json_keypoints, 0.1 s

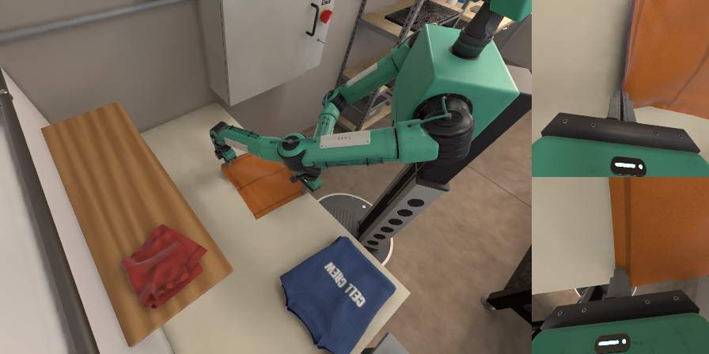R 363 156 794, 3 5 -100, 82 -57 -1, 0. L 746 142 830, -7 -4 -100, -82 57 3, 3. Base. Camera 405 824 1776, 13 -57 -81, -96 -29 5
{"right": {"points": [360.1, 149.7, 913.9, 355.2, 161.8, 794.2, 371.7, 150.4, 794.1]}, "left": {"points": [753.9, 146.1, 949.5, 736.7, 148.1, 830.2, 755.4, 135.1, 829.5]}, "base": [0.0, 0.0, 0.000]}

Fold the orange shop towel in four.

{"right": {"points": [360.5, 149.0, 909.1, 355.3, 161.3, 789.4, 372.1, 149.6, 789.2]}, "left": {"points": [754.6, 147.8, 950.1, 741.9, 146.6, 830.4, 758.5, 135.0, 830.4]}, "base": [0.2, -0.2, 0.000]}
